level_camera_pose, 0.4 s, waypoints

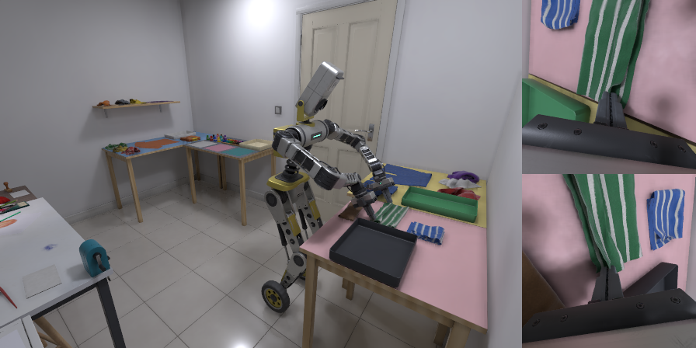R 546 642 1118, 43 83 -36, 62 -56 -55, 2. L 714 641 1298, 28 81 -52, -61 56 55, 2. Base. Camera 1429, -1 34 94, 100 2 0
R637660529543583464562444445002 L679660574528581448439556555002 B500500500

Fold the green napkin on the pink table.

R638655528544583464561444445000 L680655574528581448439556555000
